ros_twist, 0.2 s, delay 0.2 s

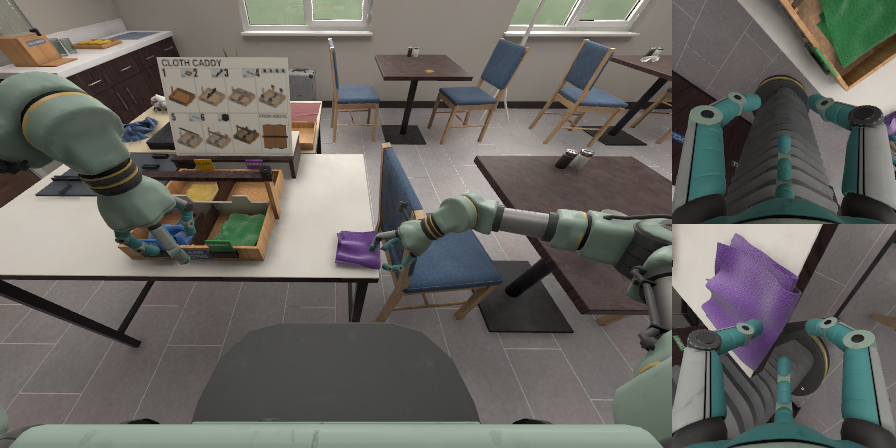R 475 -132 -6, 7 63 -78, -9 -77 -63, 55, tips 0 -35 146, 31 18 146, -31 17 146. L 363 309 184, 0 0 -100, 96 -27 0, 61, tips 0 38 146, 33 -19 146, -33 -19 146. Base. Head 0 48. Camera 104 0 536, 67 0 -75, 0 -100 0

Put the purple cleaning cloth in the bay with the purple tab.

right_twist: {linear: {x: 0.000, y: 0.005, z: 0.009}, angular: {x: 0.00, y: 0.00, z: 0.00}}
right_gripper: {position: 0.040}
right_thumb: {thumb_x: 0.000, thumb_y: 0.027, thumb_z: -0.002}
right_index: {index_x: -0.032, index_y: -0.016, index_z: -0.005}
right_middle: {middle_x: 0.028, middle_y: -0.016, middle_z: -0.005}
left_twist: {linear: {x: 0.000, y: 0.000, z: 0.000}, angular: {x: 0.00, y: 0.00, z: 0.00}}
left_gripper: {position: 0.061}
left_thumb: {thumb_x: 0.000, thumb_y: 0.000, thumb_z: 0.000}
left_index: {index_x: 0.000, index_y: 0.000, index_z: 0.000}
left_middle: {middle_x: 0.000, middle_y: 0.000, middle_z: 0.000}
cmd_vel: {linear: {x: 0.000, y: 0.000}, angular: {z: 0.00}}
head: {pan: 0.00, tilt: 0.00}
